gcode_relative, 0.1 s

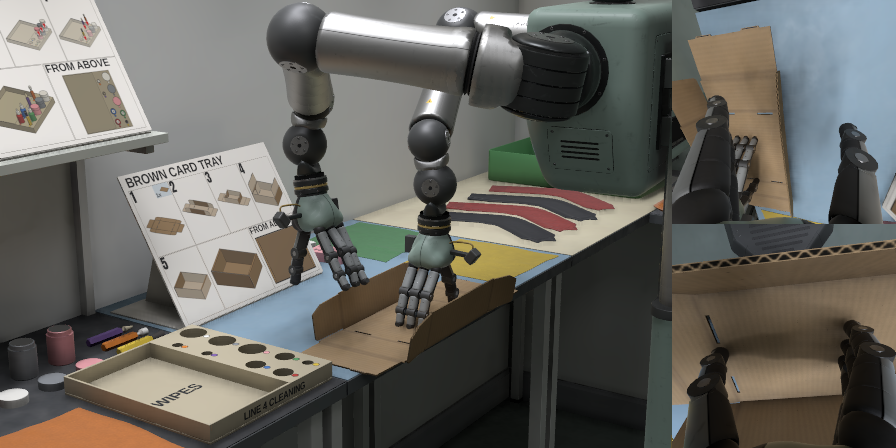R 366 -28 17, 1 1 -100, 8 100 1, 126, tips 0 -76 145, 23 74 146, 0 74 147, -23 74 147. L 497 131 102, -18 5 -98, 96 -22 -19, 126, tips 0 76 145, 23 -74 148, 0 -74 147, -23 -74 149. Base. Camera -444 1613 646, 51 -82 -25, -85 -52 -1

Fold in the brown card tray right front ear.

T1 G91 G1 X0.0 Y0.0 Z0.0 A0.0 B0.0 C0.0 S116.7
T2 G91 G1 X0.3 Y4.9 Z0.2 A0.6 B0.2 C-4.3 S126.1
